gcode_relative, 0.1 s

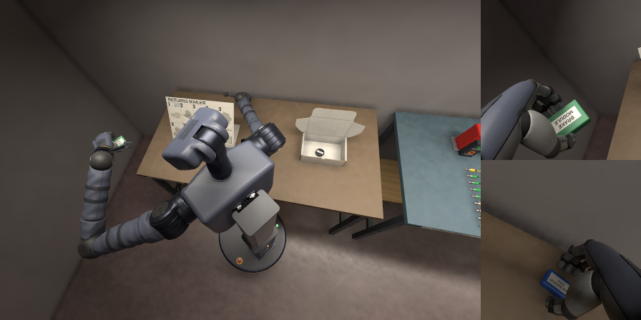R 617 -504 862, 15 3 -99, 52 -85 5, 48, tips 15 15 124, 21 79 125, 4 78 125, -13 79 122, -27 81 109. L 557 249 1253, 40 -7 -91, -90 16 -41, 40, tips 16 -20 124, 21 -76 125, 4 -74 125, -12 -71 122, -28 -71 109. Base. Camera -241 86 2022, 40 -22 -89, -64 -76 -10

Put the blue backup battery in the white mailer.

T1 G91 G1 X0.3 Y0.3 Z-0.6 A0.0 B0.0 C0.0 S48.3
T2 G91 G1 X0.0 Y0.0 Z0.0 A0.0 B0.0 C0.0 S24.6
